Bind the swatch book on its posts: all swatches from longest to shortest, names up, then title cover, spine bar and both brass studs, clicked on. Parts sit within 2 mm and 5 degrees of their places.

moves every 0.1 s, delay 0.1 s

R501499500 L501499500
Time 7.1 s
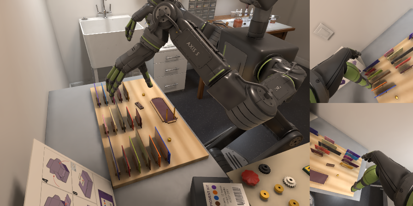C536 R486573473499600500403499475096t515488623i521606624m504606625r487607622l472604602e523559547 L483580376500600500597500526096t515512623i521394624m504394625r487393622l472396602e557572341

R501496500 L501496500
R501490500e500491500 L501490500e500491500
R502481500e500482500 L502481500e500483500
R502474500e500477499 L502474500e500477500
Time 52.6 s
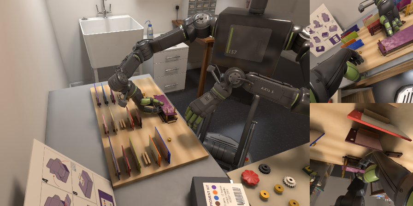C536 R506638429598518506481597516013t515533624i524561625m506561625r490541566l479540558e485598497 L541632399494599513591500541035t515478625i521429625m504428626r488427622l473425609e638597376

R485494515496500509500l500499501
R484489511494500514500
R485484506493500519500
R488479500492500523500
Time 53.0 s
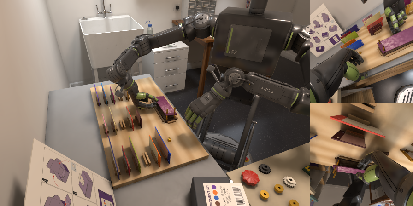C536 R499635434594535504465593510013t515533624i524561625m506561625r490541566l479539559e483592505 L541632399494599513591500541035t515478625i521429625m504428626r488427622l473425609e638597376

R490477494491500524500
R490479483490499523500
R488484471490498522500
R486489457491497520500
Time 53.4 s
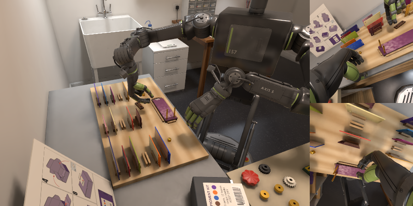C536 R493628429576564498436576498013t515533624i524561625m506561625r490541566l479539560e482587506 L541632399494599513591500541035t515478625i521429625m504428626r488427622l473425609e638597376

R484493448491496518500
R484495444491495518500e503502457
R484495443491496518500e505500458
R484495444490496518500e507500458
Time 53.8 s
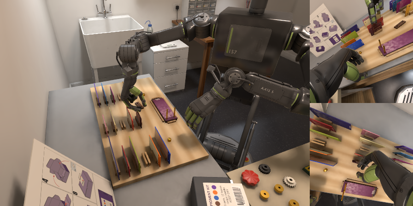C536 R485626406557582492418555484013t515533624i524561625m506561625r490541566l479539560e483588488 L541632399494599513591500541035t515478625i521429625m504428626r488427622l473425609e638596376

R484496444490496518500e509500460
R483496444490496518500e511499459
R483497444490496518500e513499461
R484498445491496518500e515497462
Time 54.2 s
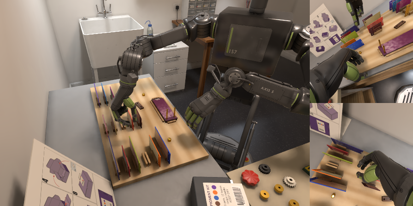C536 R476624382535592483408530473013t515533624i524561625m506561625r490541566l479539560e488588471 L541632399494599513591500541035t515478625i521429625m504428626r488427622l473425609e638597376

R485501448491497518500
R488506457492497516500
R491511467493498513500
R494511479495499509500
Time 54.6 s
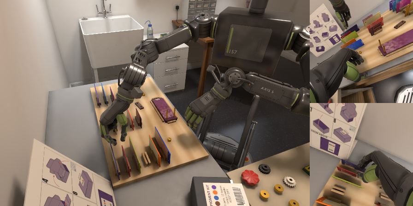C536 R469626361514595473406504466013t515533624i524561625m506561625r490541566l479539560e494588459 L541632399494599513591500541035t515478625i521429625m504428626r488427622l473425609e638597376

R497509489497499505500
R499505496
R501502499499500501500
hold
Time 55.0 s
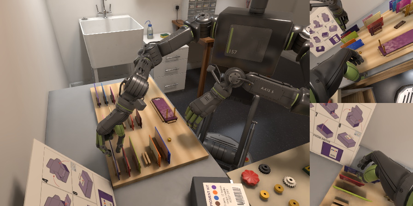C536 R467629356508595470407497465013t515533624i524561625m506561625r490541566l479539560e496589457 L541632399494599513591500541035t515478625i521429625m504428626r488427622l473425609e638597376

hold
R501505501
R501511502
R501513502
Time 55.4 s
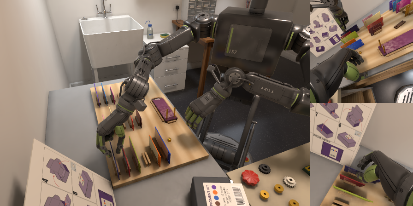C536 R467631356508595469407496465013t515533624i524561625m506561625r490541566l479539560e496591457 L541632399494599513591500541035t515478625i521429625m504428626r488427622l473425609e638597376

R501511501
hold
R502501500
hold
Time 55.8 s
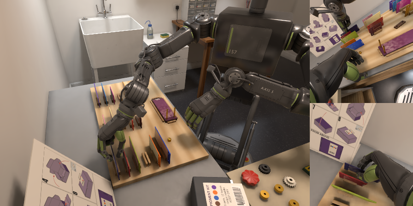C536 R468635356508595469407496465013t515533624i524561625m506561625r490541566l479539560e497592457 L541632399494599513591500541035t515478625i521429625m504428626r488427622l473425609e638597376

R501499501
Rt500504500i500496500m500495500
hold
Ri500496500m500495500
Rt500503500i500495500m500495500
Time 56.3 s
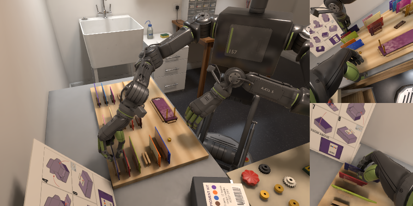C536 R467635356508595469407496465005t515536624i524557625m506556625r490541566l479539560e497592457 L541632399494599513591500541035t515478625i521429625m504428626r488427622l473425609e638597376

Rt500503500m500495500
Rt500503500i500495500
Rt500501500i500499500m500499499
Rt501507498i499498499m500497498r500500499l500501499
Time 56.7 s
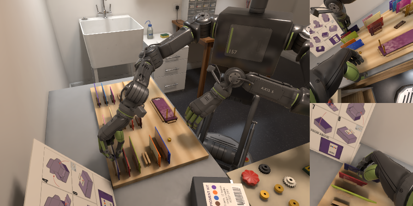C536 R467635356508595469406496465001t515537625i524553626m506553626r490541566l479539560e497592457 L541632399494599513591500541035t515478625i521429625m504428626r488427622l473425609e638597376

Rt501512495i498496497m500494496r500500497l501500497
Rt501513494i498495497
Rt501513495i499494497m499492496r500500497l501501497
Ri499494498r500500497l501501497
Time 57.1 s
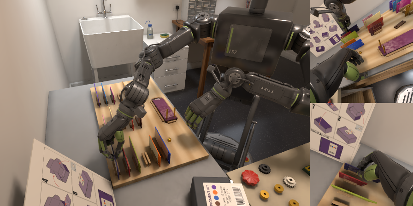C536 R467635356508595469406496465000t515539623i523553624m507553625r490541563l479539557e497592457 L541632399494599513591500541035t515478625i521429625m504428626r488427622l473425609e638597376

hold
Rr500500497l500500498
R502497501
R502492501r500501497l500500498
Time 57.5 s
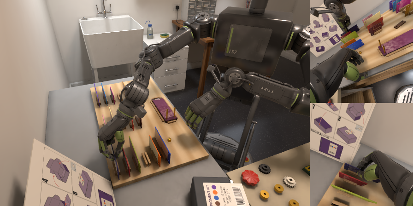C536 R467635356508595469407496465000t515539623i523553625m506553625r490541559l479540554e497592457 L541632399494599513591500541035t515478625i521429625m504428626r488427622l473425609e638597376

R501485501
R502473501
R502462502500500499500r499501498l500501499e495482499
R506460509502500496500
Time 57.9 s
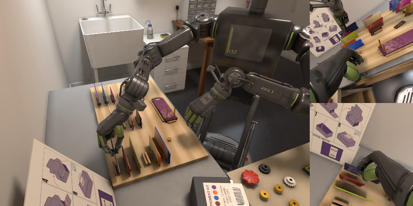C536 R468625356508595469406497465000t515539623i523553625m506552625r490542557l479540552e495588457 L541632399494599513591500541035t515478625i521429625m504428626r488427622l473425609e638597376

R510467519504501491500
R517482530507501483500r500501499l500501499
R522494540510501477500
R525500545511501475500
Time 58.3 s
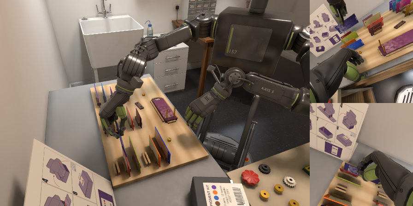C536 R475617368529593478408521467000t515539623i523553625m506552625r490543556l478542551e491584463 L541632399494599513591500541035t515478625i521429625m504428626r488427622l473425609e638597376

R525502546511501474500
R525503546512501473500e492504521
R526503547512500473500e492504522
R526503547512500474500
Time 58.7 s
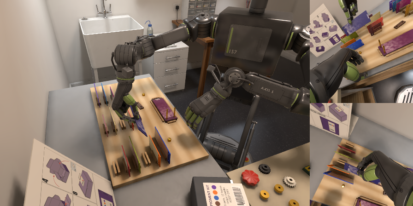C536 R486617388562578491423558474000t515539623i523553625m506552625r490543556l478542551e487586473 L541632399494599513591500541035t515478625i521429625m504428626r488427622l473425609e638597376

R527504547512501474500
R527504547512501473500
R526505546511501473500e495507529
R526507545511501474500e495504531
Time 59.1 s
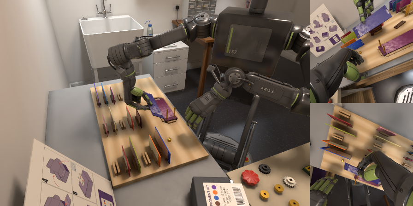C536 R498619408586550501450586487000t515539623i523553625m506552625r490543556l478542551e484591485 L541632399494599513591500541035t515478625i521429625m504428626r488427622l473425609e638597376

R525509542511501476500
R521515535510500478500
R516520527508500481500
R511520518506500487500
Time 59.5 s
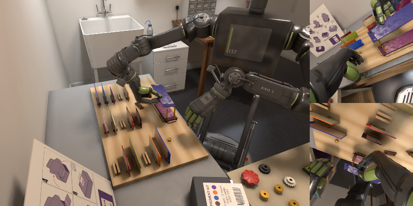C536 R507624423598521505479598500000t515539623i523553625m506552625r490543556l478542551e484595496 L541632399494599513591500541035t515478625i521429625m504428626r488427622l473425609e638597376

R508514511503500492500
R505507505502500496500
hold
R501499501500500500500
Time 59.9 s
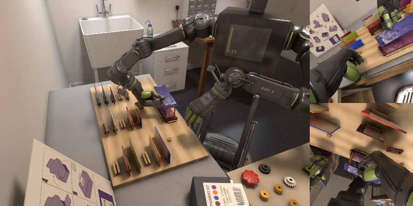C536 R508628426599513505487599504000t515539623i523553625m506552625r490543556l478542551e485597497 L541632399494599513591500541035t515478625i521429625m504428626r488427622l473425609e638597376

hold
R501499501
R502502501499500500500
R502505501498500500500
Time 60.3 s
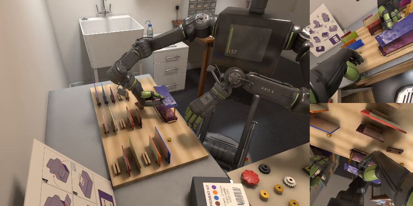C536 R508628427599513505487599503000t515539623i523553625m506552625r490543556l478542551e485597498 L541632399494599513591500541035t515478625i521429625m504428626r488427622l473425609e638597376

R501506501498500499500
R501507500
R501507500500500501500
R502505500501500502500
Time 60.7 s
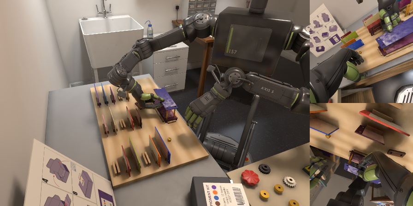C536 R508632426599512505488599501000t515539623i523553625m506552625r490543556l478542551e486598498 L541632399494599513591500541035t515478625i521429625m504428626r488427622l473425609e638597376

R502502501503500503500
R502500501505500503500
R501498500
R501498500501500501500
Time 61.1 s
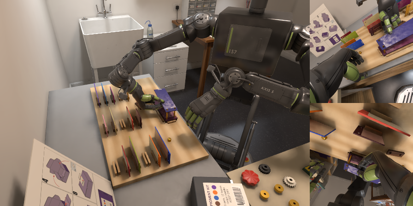C536 R508633427599515506484599506000t515539623i523553625m506552625r490543556l478542551e486598497 L541632399494599513591500541035t515478625i521429625m504428626r488427622l473425609e638597376

hold
hold
R501503500501500501500
R502507500502500501500
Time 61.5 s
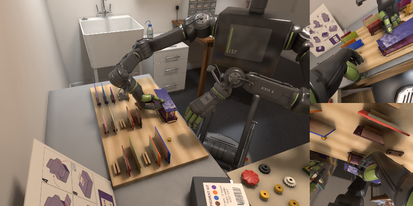C536 R508633427599516506484598507000t515539623i523553625m506552625r490543556l478542551e486598497 L541632399494599513591500541035t515478625i521429625m504428626r488427622l473425609e638597376

R502508500503500501500
R501508501503500501500t500513496i499495499
R501505500
hold
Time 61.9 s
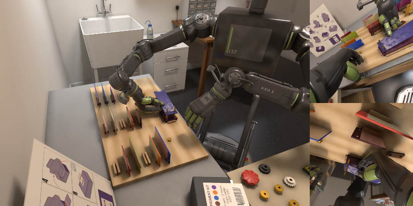C536 R508637426598517506483598510000t515539624i523553625m506552625r490543556l478542551e486599496 L541632399494599513591500541035t515478625i521429625m504428626r488427622l473425609e638597376

hold
R502498501
hold
Rt500509496i499496498m500494497
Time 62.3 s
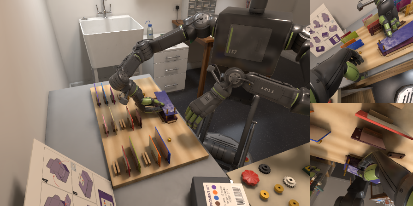C536 R508637427598517506483598510000t515540624i523553626m506553625r490543556l478542551e486599496 L541632399494599513591500541035t515478625i521429625m504428626r488427622l473425609e638597376

Rt500503499i500499499m500498499
Rt500499500i500501500m500501500
Rt500497500i500503500m500503500
Rt500495500i500505500m500505500
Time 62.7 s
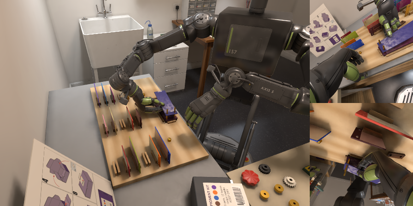C536 R508637427598517506483598510002t515538624i524555625m506554625r490543556l478542551e486599496 L541632399494599513591500541035t515478625i521429625m504428626r488427622l473425609e638597376

Rt500493500i500508500m500508500r500500503l500498504
Rt500496500i500505500m500506500r500499504l500499503
Rt500499500m500503500r500498507l501498506
Rr500499504
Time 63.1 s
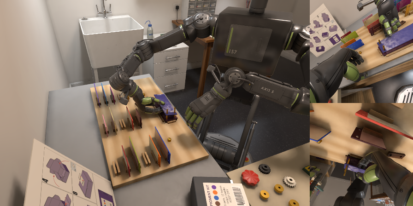C536 R508637427598517506483598510014t515532624i524561625m506562626r490541560l478540554e486599496 L541632399494599513591500541035t515478625i521429625m504428626r488427622l473425609e638597376

Rr500501504l500500503
R501499501r500500502l500500502
R500499502500500501500r500500502l500500502
R498499504
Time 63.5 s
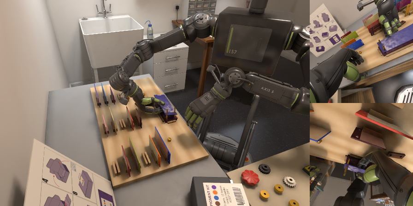C536 R508637427598517506482598510013t515533624i524561625m506562626r490541564l478539558e486599496 L541632399494599513591500541035t515478625i521429625m504428626r488427622l473425609e638597376

R494498509499500502500r500499501
R490498513499500503500r500499501
R487497515498500506500
R486495515497500509500
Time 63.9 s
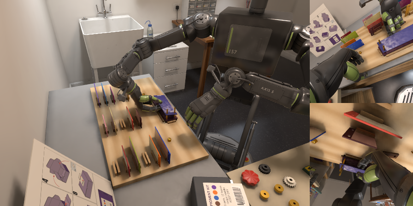C536 R504637431597522506477597509013t515533624i524561625m506562626r490540565l478539559e485597501 L541632399494599513591500541035t515478625i521429625m504428626r488427622l473425609e638597376

R485489511495500514500r500500501
R485484506493500519500
R486479502491500523500m500499500
R487477502490499524500
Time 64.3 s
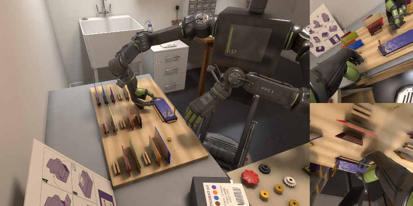C536 R496632434588547502453588499013t515533624i524561625m506561625r490540566l478539559e483590509 L541632399494599513591500541035t515478625i521429625m504428626r488427622l473425609e638597376

R480479504490499524500
R470483508490498523500
R459488513490497522500
R451492517489497521500
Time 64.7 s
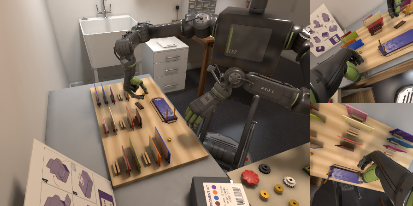C536 R483626437567574495426566486013t515533624i524561625m506561625r490540566l478539559e483581519 L541632399494599513591500541035t515478625i521429625m504428626r488427622l473425609e638597376

R447494519489497521500
R446495520490496521500
R446495519490496522500
R447496519489497522500
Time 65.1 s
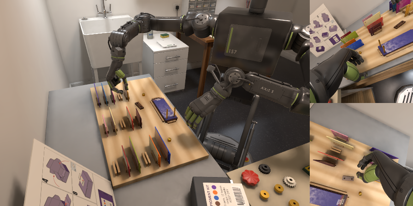C536 R458625445541590485411537473013t515533624i524561625m506561625r490540566l478539559e486571532 L541632399494599513591500541035t515478625i521429625m504428626r488427622l473425609e638597376

R449497519489497521500
R451500518490497519500
R459505515491498517500
R467510512493498514500
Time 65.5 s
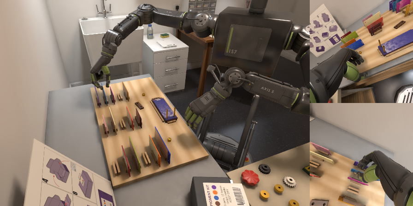C536 R436625452516595473406506466013t515533624i524561625m506561625r490540566l478539559e490563538 L541632399494599513591500541035t515478625i521429625m504428626r488427622l473425609e638597376

R479511508495499509500
R489508505497500505500
R497504502
R500500501
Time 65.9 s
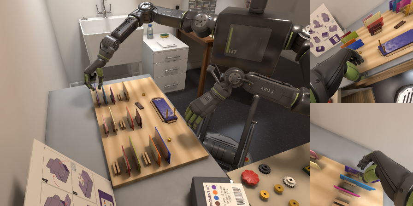C536 R429629454508595469407496464013t515533624i524561625m506561625r490540566l478539559e490562539 L541632399494599513591500541035t515478625i521429625m504428626r488427622l473425609e638597376

hold
hold
R501506501
R501512501499501500500
R501514501
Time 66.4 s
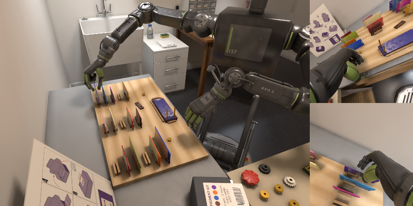C536 R429631454508595469407496465013t515533624i524561625m506561625r490540566l478539559e489563538 L541632399494599513591500541035t515478625i521429625m504428626r488427622l473425609e638597376

R501511500
R502507500
hold
hold
